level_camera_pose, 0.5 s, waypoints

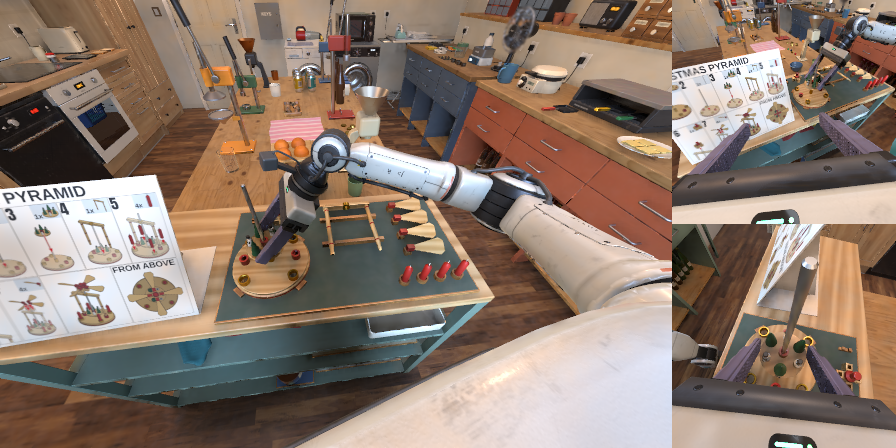R -163 392 318, -60 79 -12, -20 0 98, 85. L -406 236 19, 25 56 79, 97 -12 -22, 128. Base. Head -21 47. Camera 497, 0 73 69, 100 0 0
R459598330440579488480500598085 L399559255525556579597488478128 B500500500 E500500

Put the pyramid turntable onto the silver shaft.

R459606330440579488480499598075
